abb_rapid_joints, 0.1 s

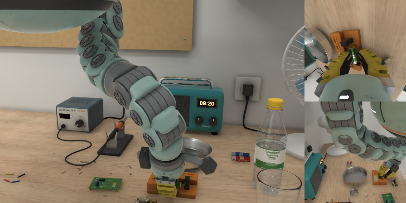R joints 100 6 26 12 71 -34 -39, 89 -234 32, 49 0 -87, -87 1 -49, 15. Torso joints 794. Camera -524 -324 393, 94 20 -27, 21 -98 0
MoveAbsJ [99.6,6.5,25.9,12.5,70.9,-34.0,-38.8], vmax, fine, tool0;
g_MoveTo 15.2;
Set_torso [794.5];

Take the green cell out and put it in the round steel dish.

MoveAbsJ [99.4,6.8,25.9,12.1,70.2,-34.1,-39.8], vmax, fine, tool0;
g_MoveTo 13.2;
